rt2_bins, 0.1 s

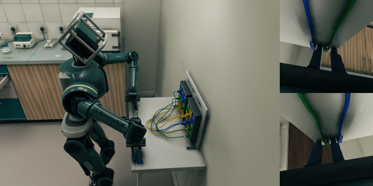R 319 -295 15, 0 -70 -71, 100 0 0, 21. L 317 277 16, 0 71 -71, -100 -1 -1, 21. Base. Camera 272 -1084 1016, 6 82 -56, 100 -7 1

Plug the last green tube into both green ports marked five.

0 128 128 128 128 128 128 206 128 128 128 128 128 128 206 128 128 128
